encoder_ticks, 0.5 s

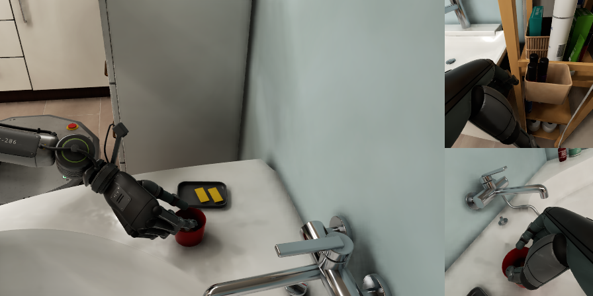R joints -14 51 87 -6 -28 135, 525 -737 69, 80 14 -58, 18 -98 1, 21, tips 18 29 148, 18 83 149, 7 52 87, -12 48 78, -26 47 70. L joints 18 69 100 24 -112 124, 552 759 340, 42 22 -88, 46 -89 0, 114, tips 18 13 147, 25 -124 148, 5 -124 149, -15 -125 145, -33 -123 122. Torso joints 561. Camera 444 -1317 670, 20 78 -59, 98 -21 5
1894,2628,3040,1974,1733,3580,21,18,29,148,18,83,149,7,52,87,-12,48,78,-26,47,70,2257,2828,3186,2318,772,3460,114,18,13,147,25,-124,148,5,-124,149,-15,-125,145,-33,-123,122,561

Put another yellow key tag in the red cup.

1956,2539,3171,2021,1486,3370,20,18,29,147,18,82,149,7,52,88,-12,49,78,-25,46,70,2258,2827,3186,2318,772,3460,114,18,13,147,25,-124,148,5,-124,149,-15,-125,145,-33,-123,122,561
